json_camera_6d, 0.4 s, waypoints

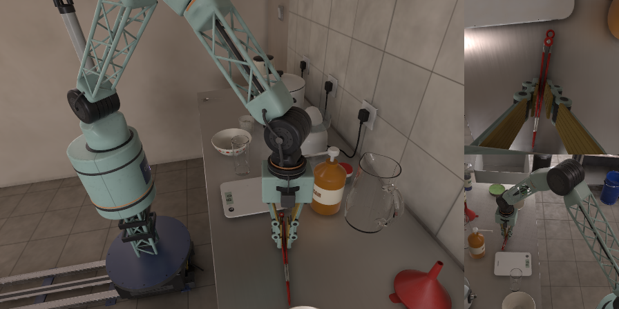R 146 237 758, 7 86 51, 99 -2 -11, 12. Camera 1585, -8 -81 -58
{"arm": {"position": [0.146, 0.237, 0.758], "rotation": [0.084, -0.513, 0.854, 0.994, -0.018, -0.109], "gripper": 0.012}}

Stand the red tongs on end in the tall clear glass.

{"arm": {"position": [0.087, 0.110, 0.725], "rotation": [0.094, -0.669, 0.737, 0.988, -0.028, -0.152], "gripper": 0.006}}
